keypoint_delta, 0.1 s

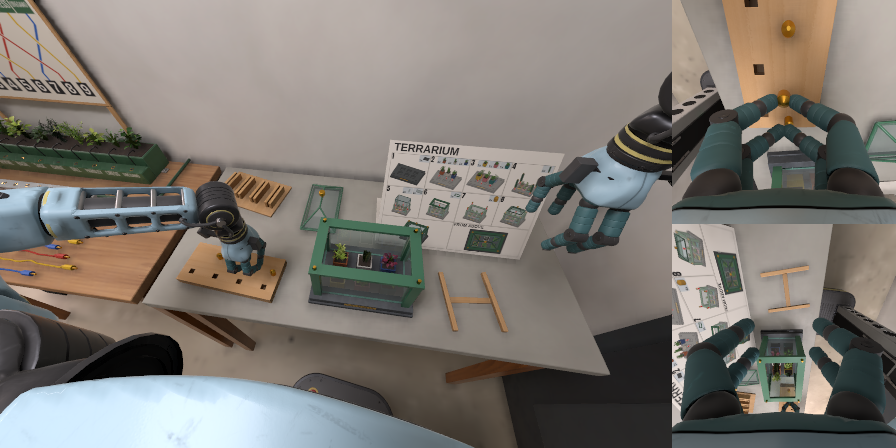R 351 314 234, 0 100 0, -15 0 -99, 60, tips 19 -38 131, 19 38 131, -19 38 131, -19 -38 131. L -213 552 290, 0 100 0, 24 -1 97, 8, tips 19 11 130, 19 -13 130, -19 -5 128, -19 6 128. Base. Head 15 53. Camera 635, 0 80 60, 100 0 0

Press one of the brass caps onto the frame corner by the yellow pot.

R500500500501500504499500495t500500500i500500500m500500500r500500500 L532443490498501492502501508t500485493i500524488m500516491r500484491 B500500500
